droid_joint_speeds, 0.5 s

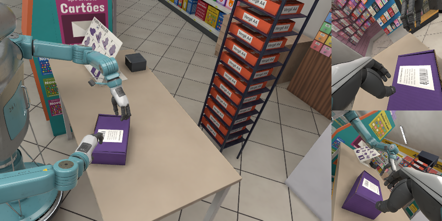R joints 124 73 -124 101 -12 43 92, 514 -246 170, 18 50 -85, 28 80 53, 50, tips 15 14 125, 21 79 125, 4 79 126. L joints 93 13 -68 79 68 -71 15, 598 -35 155, -2 0 -100, -66 75 1, 26, tips 15 -26 124, 21 -67 125, 4 -67 126. Torso joints 203. Base. Camera 632 -857 897, 16 75 -64, 99 -10 13

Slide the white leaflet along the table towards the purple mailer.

[0.00, 0.00, 0.00, 0.00, 0.00, 0.00, 0.00, 0.48, 0.000, 0.000, 0.000, 0.000, 0.000, 0.000, 0.000, 0.000, 0.000, 0.13, 0.45, 0.12, 0.17, 0.12, -0.31, 0.28, 0.73, 0.000, 0.000, 0.000, 0.000, 0.000, 0.000, 0.000, 0.000, 0.000, -0.001, 0.000, 0.000, 0.000]
